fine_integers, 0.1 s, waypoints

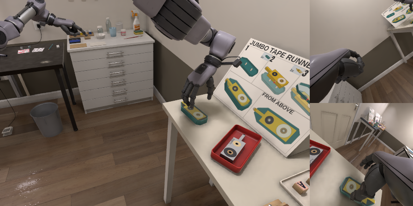R 188 -601 100, -5 -6 -100, -70 71 -1, 81, tips 14 -1 124, 25 94 126, 5 95 125, -15 94 122, -37 90 109. L 539 137 178, 18 -29 -94, -49 80 -34, 0, tips 33 -78 94, 26 -110 122, 5 -40 64, -11 -37 59, -27 -36 54. Base. Camera -448 -578 518, 79 19 -58, 24 -97 0
18835,-60095,10028,11654,-28375,586,8082,1448,-142,12410,2483,9423,12550,500,9457,12541,-1502,9425,12197,-3708,8996,10870,53899,13688,17754,-8172,28935,-5102,0,3252,-7815,9397,2643,-11002,12165,500,-4017,6368,-1122,-3748,5871,-2678,-3588,5417,0,0,0

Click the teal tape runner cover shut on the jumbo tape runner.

17523,-60806,11127,11500,-28413,484,8082,1459,-132,12413,2500,9409,12551,500,9469,12541,-1491,9406,12199,-3768,9238,10798,53897,13629,17736,-8174,28925,-5085,0,3248,-7809,9394,2634,-10999,12167,500,-4019,6359,-1105,-3752,5862,-2668,-3575,5414,62,-32,-2
